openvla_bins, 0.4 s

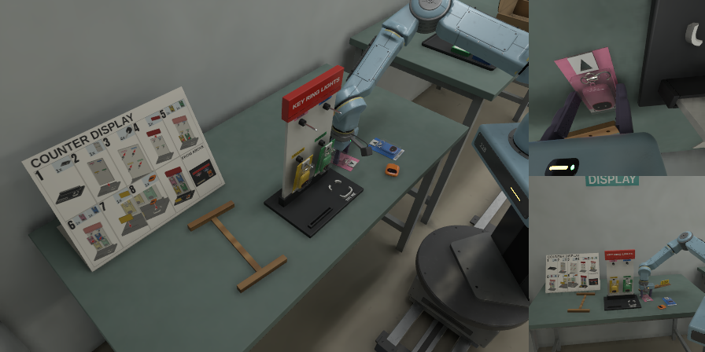R 221 -51 1232, -3 75 66, -58 52 -63, 54. Base. Camera 850, 0 -71 -70

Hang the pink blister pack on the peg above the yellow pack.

129 128 130 128 128 128 161 128 128 128
